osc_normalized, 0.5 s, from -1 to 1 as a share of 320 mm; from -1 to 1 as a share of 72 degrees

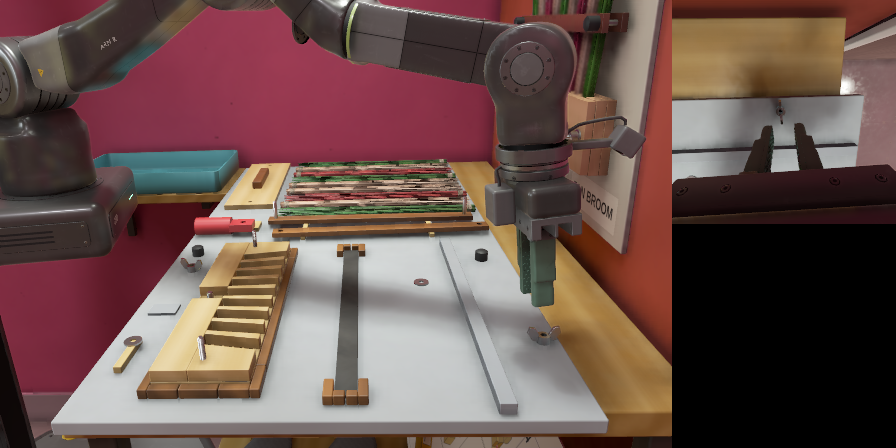R 682 -483 82, 8 -6 -99, -13 -99 5, 23. Base. Camera 406 -969 349, 13 93 -34, 99 -15 -4

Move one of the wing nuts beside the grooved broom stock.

[0.032, -0.004, -0.066, -0.002, -0.001, -0.001, 0.58, 0.000, 0.000, 0.000]
